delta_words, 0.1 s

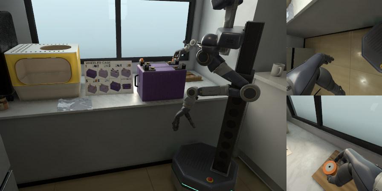R 340 476 1967, -44 86 -27, -54 -1 84, 28, tips 15 17 124, 15 73 126, 6 45 62, -10 43 56, -22 42 51. L 284 689 1050, 25 86 -44, 80 -44 -41, 96, tips 15 12 123, 21 -106 124, 4 -106 125, -13 -107 122, -28 -104 102. Base. Camera 1392, 1 41 91, 100 -3 0

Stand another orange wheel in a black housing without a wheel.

R left 3 up 31 near 27 tipaway 3 ccw 14 tipright 4 close 15t501517497i502483496m500499501r500500500l501500501 L right 0 tipaway 0 B500500500
